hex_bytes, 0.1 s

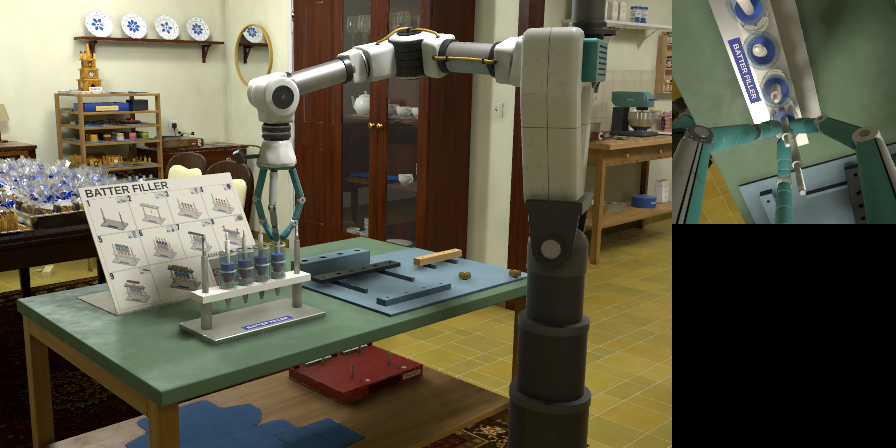R -124 325 1563, -1 100 5, 9 -5 99, 9, tips 0 -9 199, 10 6 200, -10 6 200. Base. Camera 507, 0 19 98, 100 0 0

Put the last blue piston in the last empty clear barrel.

800800800800800800E788007C37FE81F81D8007D9821801800800800
